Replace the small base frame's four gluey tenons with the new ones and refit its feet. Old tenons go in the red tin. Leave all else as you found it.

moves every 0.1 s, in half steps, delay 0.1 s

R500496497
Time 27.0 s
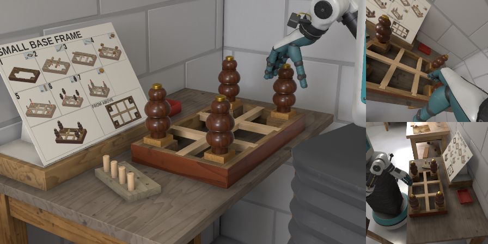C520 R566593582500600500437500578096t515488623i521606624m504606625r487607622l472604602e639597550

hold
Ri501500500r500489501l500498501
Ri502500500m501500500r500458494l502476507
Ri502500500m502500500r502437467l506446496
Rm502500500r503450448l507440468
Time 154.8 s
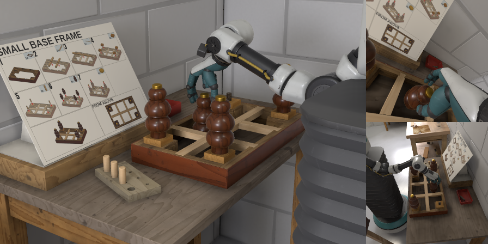C520 R514614605500600500433500574059t515508625i524583626m506583626r490541560l478541554e583588532

R500482497r500500504l500500503
R500466497t500507500i500495500m500494500r500500503l500499503
R500456497t500512500i500489500m500488500l501499503
R501454501t500511500i500488500m500488500
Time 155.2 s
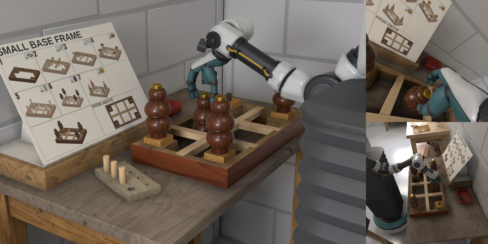C520 R514610605500600500433500574052t515513625i524580626m506580626r490540565l478539558e582587532

R512458519500498500500t500503499i500498499m500498499
R525470542500494500500t500508499i499496499m500496499r500500498l500501499
R534488564500492500500t500499500i500498500m500499500r499500500l500501500
R541506577500490500500t500504500i500494500m500495500r500500499l500500499
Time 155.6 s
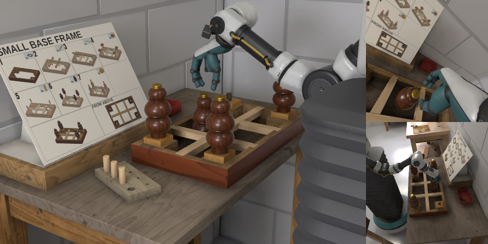C520 R518603612500600500431500573033t515523624i523572625m506571625r490540565l479539559e582585538

R545516581500490500500t500498500i500501500m500501500r500500501l500500501
R544518580500490500500t500506499i500498499m500498499r501500500l500499500
R541520577501490501500t500500501i500501500m500501500r500500501l500500501
R539522575501490501500
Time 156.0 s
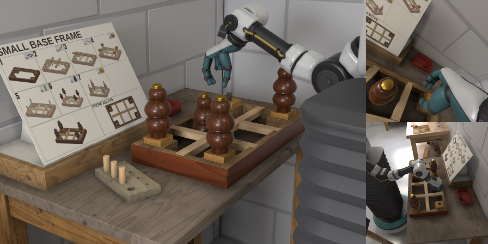C520 R527607629501600500426501567029t515525624i524569625m506569625r491540566l478539559e591582552

R537518567500492500500t500498501
R532514555500494500500
R523510539501496501500
R516508526501496501500
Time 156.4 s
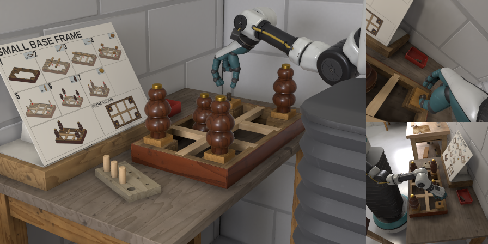C520 R534612643500600499422501563031t515524625i524570625m506570625r490540566l478539560e596577563

R508502512
hold
R500496497501500499500
hold
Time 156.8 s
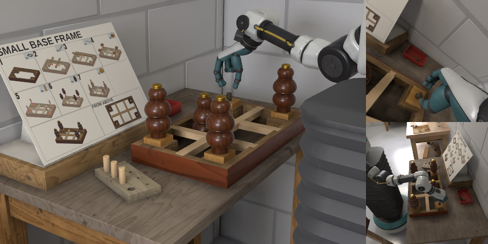C520 R535613646500600500421500562031t515524625i524570625m506570625r490540566l478539560e597575565

hold
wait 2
R501510499
R504524499
R503532497
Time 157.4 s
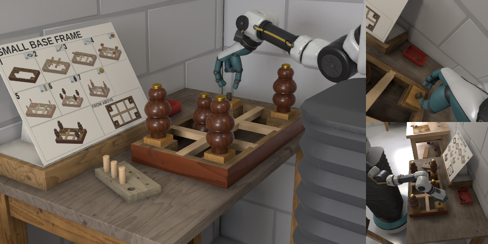C520 R535614646500600500421500562031t515524625i524570625m506570625r490540566l478539560e597575565

R500530497
R500522497
R500514497
hold
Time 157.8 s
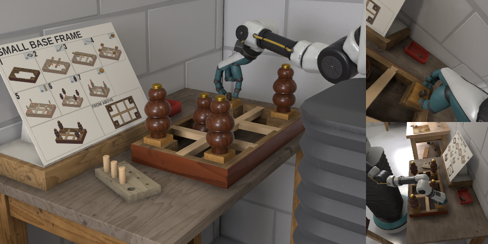C520 R536621646500600500421500562031t515524625i524570625m506570625r490540566l478539560e597576565

hold
hold
Rt500507499i500496500m500496500
hold
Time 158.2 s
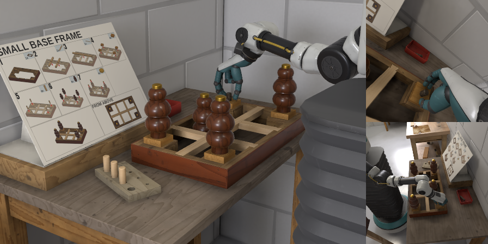C520 R536622646500600500421500562031t515524625i524570625m506570625r490540566l478539560e597576564

Ri500495500m500496500
Rt500504500i500495500m500496500
Ri500495500m500496500
Rt500503500i500495500m500496500
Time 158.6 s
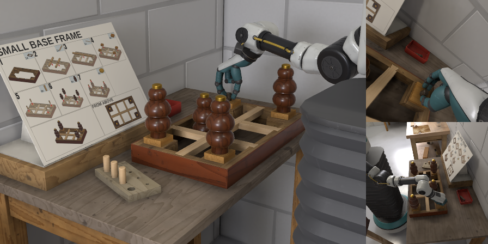C520 R536622646500600500421500562018t515531624i524563625m506564625r490540566l478539560e597576564

Rt500504500i500495500m500496500
Rt500504500i500495500m500496500
Rt500499500i500495500m500495500
Ri500500499m500495501
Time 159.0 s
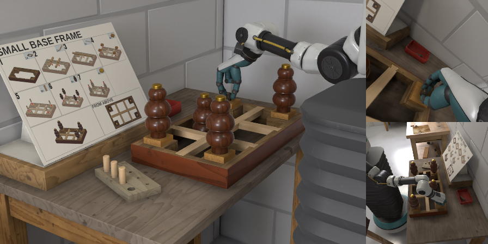C520 R536622646500600500421500562011t515533625i524559626m506559625r490540566l478539560e597576564

Ri500501499m500495500
Rt500503500i500498500m500500499
Rt501508498i499495499m500498498r500500499l501500499
Rt501511497i499494499r500500497l501500497
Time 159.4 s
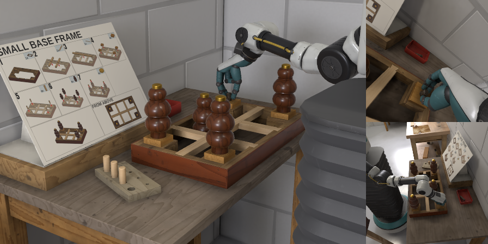C520 R536622646500600500421500562011t515532625i524558626m506557625r490540566l478539560e597576564

Rt501509498
Rt501509497i499494498m499496498r500500497l501500497
R500496497500508500500t501510497r500500497l500500498
R500494497500524500500r500500497l500500498
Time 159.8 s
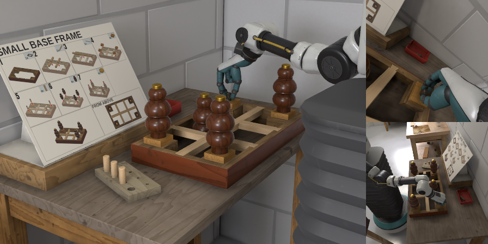C520 R536622646500600500422500562008t515533624i524557626m506556625r490540563l479539556e597576564

R500492497500534500500t501510497i498493498m500497499r500500497l500500498
R502492496500538500500r500500497l501501498
R502494496500538500500t502511497l500501498
R500494497501538499500r500501498l500501498
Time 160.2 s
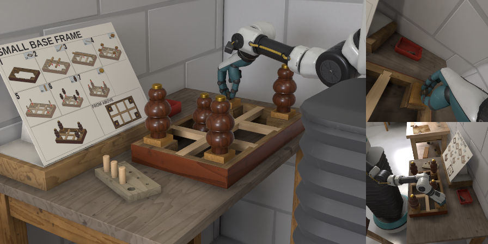C520 R536621646500600500439500579008t514534624i524557626m506556625r490540559l479540554e595578561

R500494497501538499500
R499494496500538500500i498493497m500496498r500501498l500501498
R500496497500536500500
R500494497501536499500
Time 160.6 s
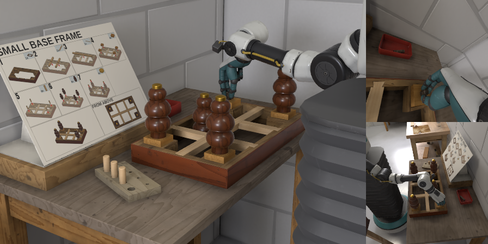C520 R536621646500600500463500593008t514534624i524557626m506556625r491541557l478541551e592578558

Rt503511497r499502499
R500494497500492500500
R501494499500470500500
R501494499501462501500i498491497
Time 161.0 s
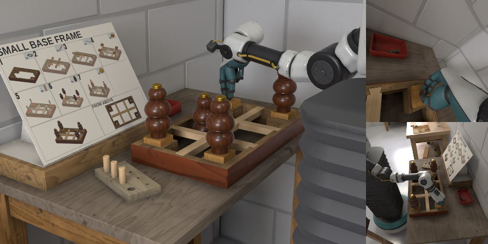C520 R536621646500600500469500595008t515534624i524557626m506556624r490543556l478541551e589578557

R500494497501462501500t502512496
R502494496500462500500
R500494497500462500500
R500492497500462500500
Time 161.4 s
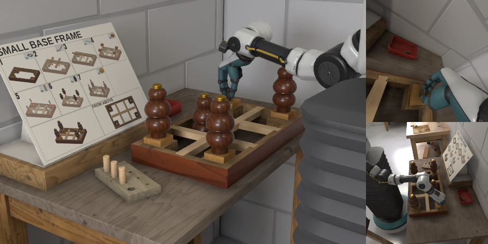C520 R536620646500600500444500583007t515534624i524557626m506555624r490543556l478541551e594579560

R500492497500462500500t501513496
R500494497500462500500i498490496
R500496497500470500500
hold
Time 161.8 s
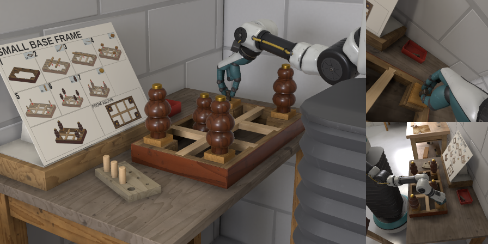C520 R536620646500600500424500564007t515534624i524557626m506555624r490543556l478541551e597577563

hold
hold
hold
R502494496500514500500
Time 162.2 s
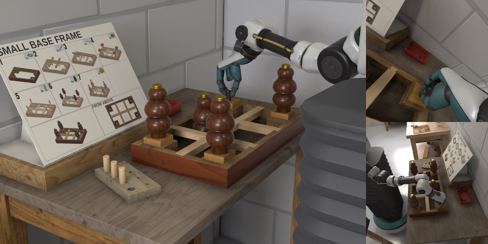C520 R536620646500600500422500562007t514534624i524557626m506555624r490543556l478541551e597576564

R502492496500530500500
R500490497500538500500
R500490497500538500500
R500490497500538500500
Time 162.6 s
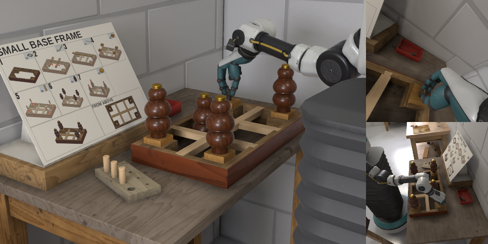C520 R536619646500600500436500577007t514534624i524557626m506556624r490543556l478541551e596578562

R500490497500538500500
R500490497501538499500
R500490497501536499500
R500490497500538500500
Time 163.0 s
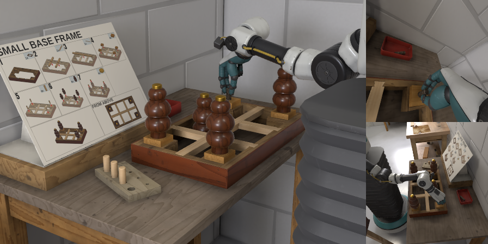C520 R536618646500600500460500592007t514534624i524557626m506556624r490543556l478541551e592578559

R500490497500532500500
R500490497501506499500
R500490497501478499500
R503492497500464500500
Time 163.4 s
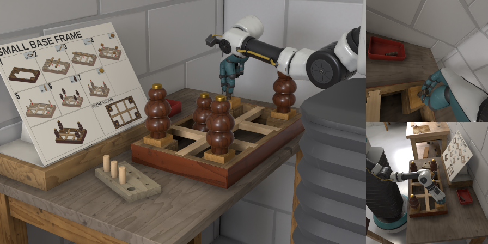C520 R535617646501600500472500596007t514534624i524557626m506555624r490543556l478541551e589577558

R503492497500462500500
R500490497501462501500
R499490496500462500500
R500490497500462500500
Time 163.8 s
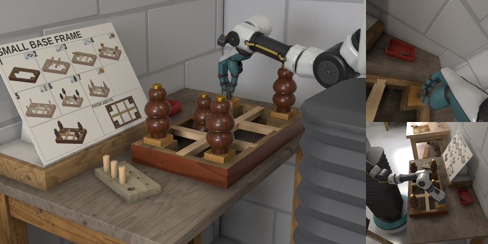C520 R536616646500600501447500585007t514534624i524557626m506555624r490543556l478541551e593578560

R500490497499462501500
R501490499499462501500
R500488497500466500500
R500488497501478501500
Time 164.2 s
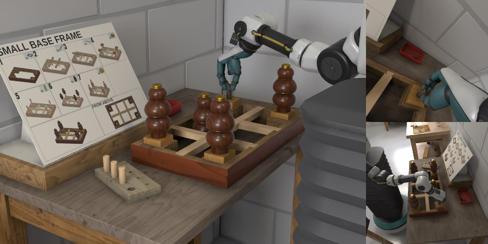C520 R536615646500600500426500567007t514534624i524557626m506555624r490543556l478541551e597576564

R500488497i498489496m500497499
hold
hold
hold
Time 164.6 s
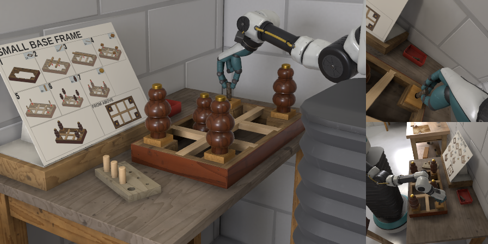C520 R536614646500600500421499562007t514534624i524557625m506556625r490543556l478541551e598575565

R506478503503500500500
R514462512508500500500
R531468528518500502500
R546486544527502502500
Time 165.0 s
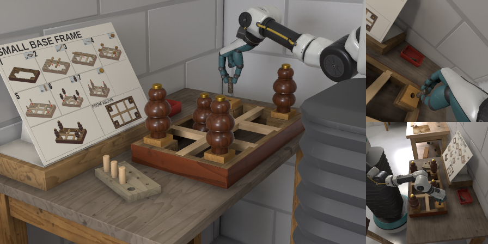C520 R538609649499600505421497562007t514534624i524557625m506556625r490543556l478541551e599575566

R556500555534502504500
R554506556534500504500
R548510549531500504500
R538508538527500502500
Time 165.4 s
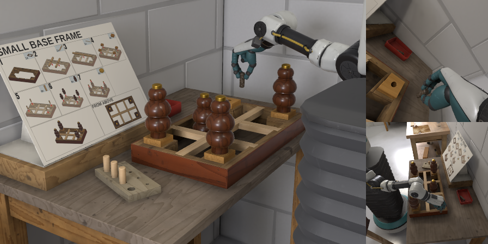C520 R549610662497596527422481559007t514534624i524557625m506556625r490543556l478541551e609578567

R523506519
hold
R500496497
hold
Rt503513496m500497499 B500500501
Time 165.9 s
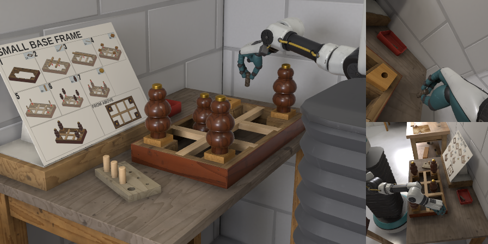C520 R553611666496593536422475557007t514534624i524557625m506556625r490543556l478541551e613579567

B502498508
B504495522
B507491539
B509488552
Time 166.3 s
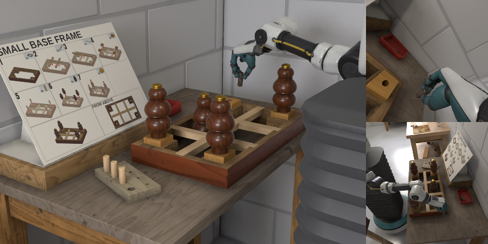C520 R544611665494593536420475554007t514534624i524557625m506556625r490543556l478541551e610579569

B512486562
B513485567
B513485568
B513485566
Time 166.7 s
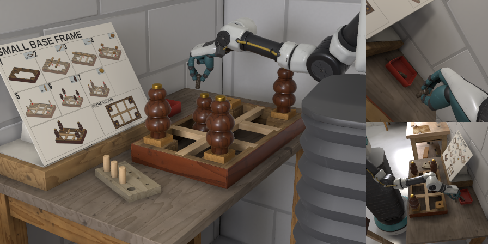C520 R508611660488593534411475538007t514534624i524557625m506556625r490543556l478541551e593579577

B511487560
R502494496501500501500 B509489550
B507492535
B504496519
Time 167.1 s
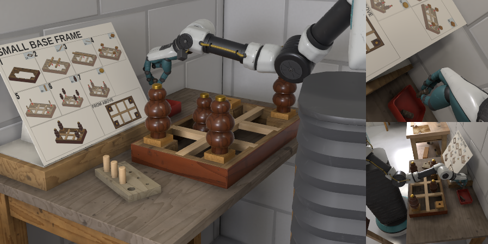C520 R476611649482593531406475522007t514534624i524557626m506556625r490543556l478541551e573579581

hold
hold
hold
hold
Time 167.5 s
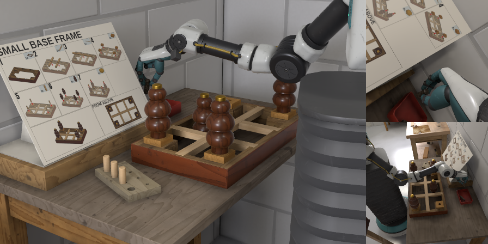C520 R473611647481593531405474520007t514534624i524557626m506556625r490543556l478541551e570579582

hold
hold
hold
hold
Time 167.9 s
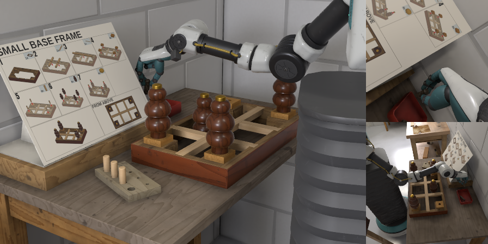C520 R473611647481593531405474520007t514534624i524557626m506556625r490543556l478541551e570579582

hold
R505502509504498502500
R508512520508496506500t504513496
R510520526511498506500
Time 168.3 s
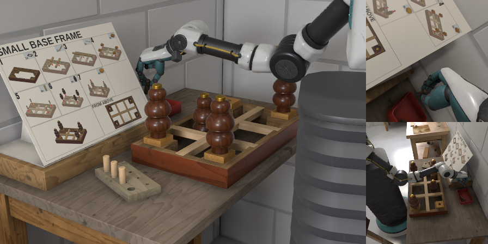C520 R473612649480592533406473519007t514534624i524557626m506556625r490543556l478541551e570579582

R510518526512502508500
R509514522510504507500t503508498i498492497m500499500
R508510514507502505500
R505504506
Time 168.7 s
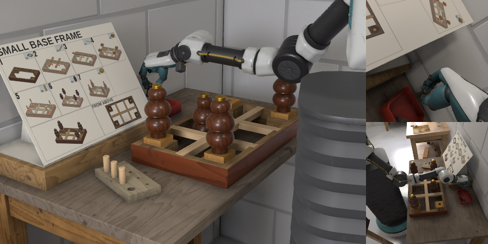C520 R475616654476589539407467517008t515534624i524557626m506556625r490543556l478541551e572579583

R503498500503500500500
hold
hold
R502514496
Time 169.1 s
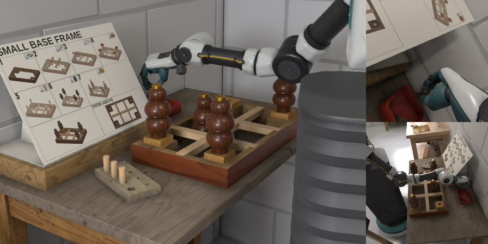C520 R475617655476588541407467517008t515533624i524557626m506556625r490543556l478541551e572579583

R501532499
R500546497
R500548497
R502542496t501509497
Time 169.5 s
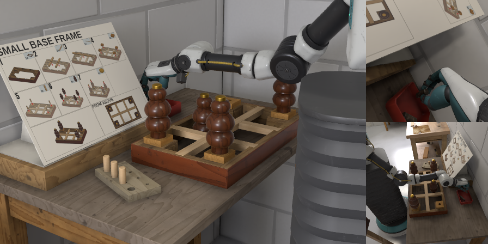C520 R475625655476588540407467517008t515533624i524557626m506556625r490543556l478541551e570579582

R503528497
R503512497
hold
hold
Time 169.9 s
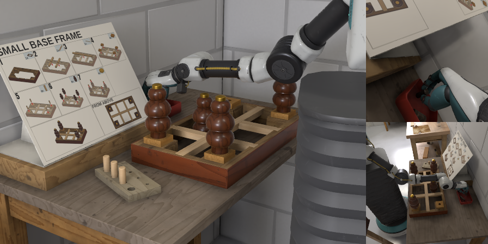C520 R475631655476588541407467517008t515533624i524557625m506556625r490543556l478541551e568579580

hold
hold
hold
R502494496
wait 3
Rt501504499i499496499
Rt500499500i500499500m500499500
Rt500498500i500502500m500502500
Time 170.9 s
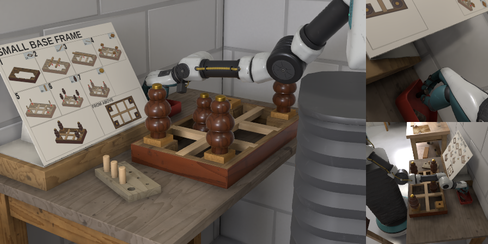C520 R475631655476588541407467517009t515533624i524557626m506556625r490543556l478541551e568579580

Rt500496500i500504500m500505500
Rt500494500i500509500m500511500r500499502l500499501
Rr500497503l500498505
Rt500499500m500505500r500498506l500499504
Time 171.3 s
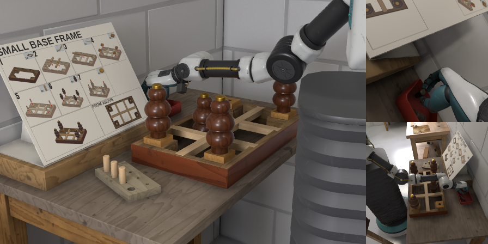C520 R475631655476588541407467517021t514528624i524564626m506563625r490542557l478541551e568579580

Ri500501500r500499504
R500488497t501501500l501499504
R500474497r500500502l501499504
R503460497t500496500i499504499m500504500r500500502
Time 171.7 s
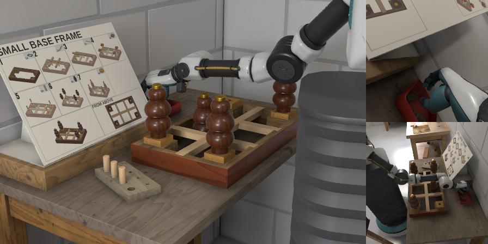C520 R475630655476588541407467517024t515527624i524566626m506566625r490540562l478539557e568579580

R504450496r500500502
R506436492t500497500i500503500r500500502l500500501
R506416486r500500502
R509404478497496500500r500500502
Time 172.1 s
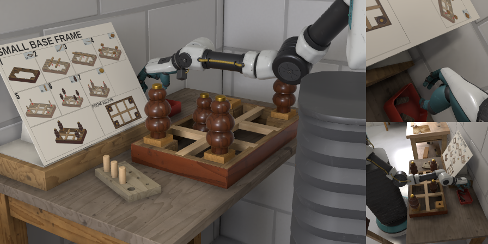C520 R476618654476588541407467517031t515524624i524570625m506570625r490540564l478539559e572580582

R514398468496494498500
R517400454496492498500
R521404443494490497500
R524412434495488494500
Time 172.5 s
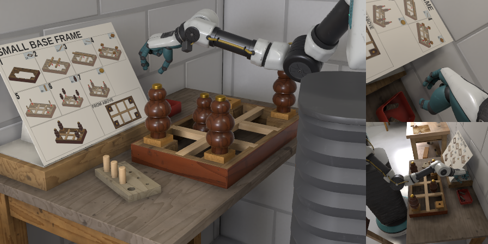C520 R478598647475589538406468513031t515524624i524570626m506570625r490540566l478539559e579580586

R526418427493486495500
R524424420493486495500
R525432415492484494500
R521438410492482494500
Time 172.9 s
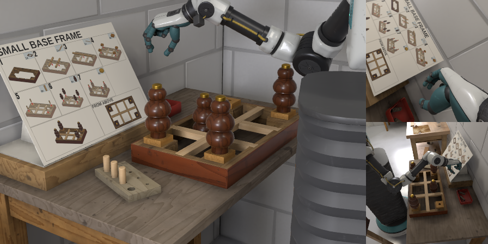C520 R484582631474591532404471506031t515524624i524570626m506570625r490540566l478539559e586579590

R518444404490480493500
R512452401491480490500
R507458398491478490500
R499466395491476490500
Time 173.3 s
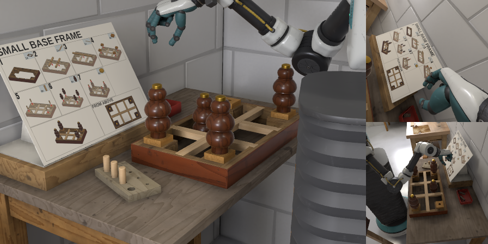C520 R487571611476594523403477494031t515524624i524570626m506570625r490540566l478539559e585578591

R493472392491476490500
R484480392491476490500
R477490393492474488500
R467500397492474486500
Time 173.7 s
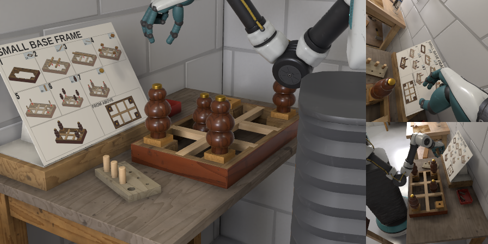C520 R486567589480597513404483478031t515524624i524570626m506570625r490540566l478539559e571582579

R459510399492474486500
R451520406493474487500
R447532413495476488500
R442542423495478488500
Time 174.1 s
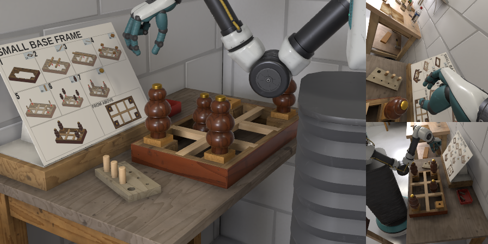C520 R476571568488599505409491460031t515524624i524570626m506570625r490540566l478539559e553582557

R441554430498478489500
R443564441498480491500
R447576448498484491500
R455584460499488493500
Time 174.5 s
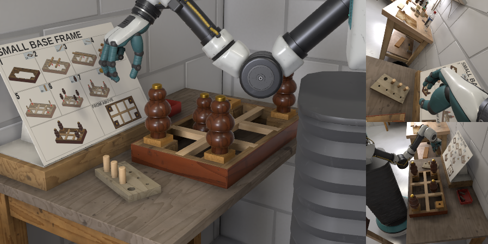C520 R464584554496600501415497447031t515524624i524570626m506570625r490540566l478539559e545578542

R466590472499490496500
R478586482
R489576491500498500500
R496550496
